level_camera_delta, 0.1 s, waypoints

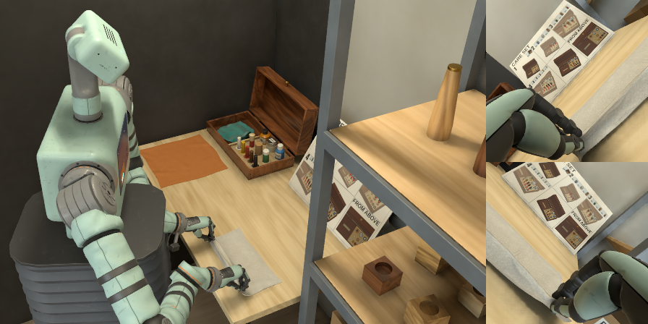R 2 1186 1045, 36 91 19, 82 -40 41, 0, tips 13 31 105, 18 41 105, 3 38 105. L -94 1188 1239, 36 91 18, -82 41 -41, 0, tips 13 -32 105, 18 -43 106, 3 -38 103. Base. Camera 1218, 0 59 81, 100 0 0

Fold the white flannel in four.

R500501499500500500501t501501497i500507499m500512500 L500500501t500501497i499492500m501486502 B500500500
